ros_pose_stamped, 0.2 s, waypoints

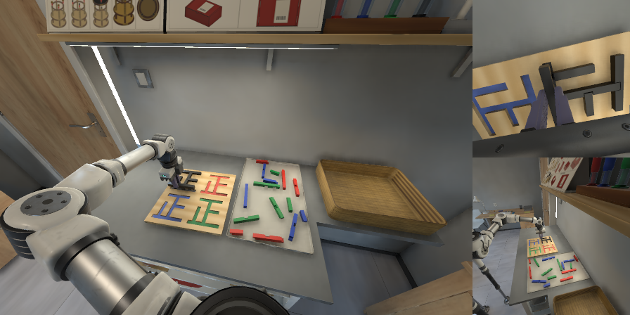R 742 306 54, 1 1 -100, 99 -12 1, 13. Base. Head 3 38. Camera 256 4 599, 79 4 -62, 5 -100 0
pose: {position: {x: 0.7421, y: 0.3055, z: 0.0542}, orientation: {x: 0.748, y: 0.664, z: 0.006, w: 0.001}}
gripper: {position: 0.0129}
base: {forward: 0.0000, left: 0.0000, turn_left: 0.000}
head: {pan: 0.052, tilt: 0.664}

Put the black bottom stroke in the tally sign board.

pose: {position: {x: 0.7422, y: 0.3051, z: 0.0510}, orientation: {x: 0.750, y: 0.661, z: 0.000, w: 0.002}}
gripper: {position: 0.0000}
base: {forward: -0.0002, left: 0.0002, turn_left: 0.000}
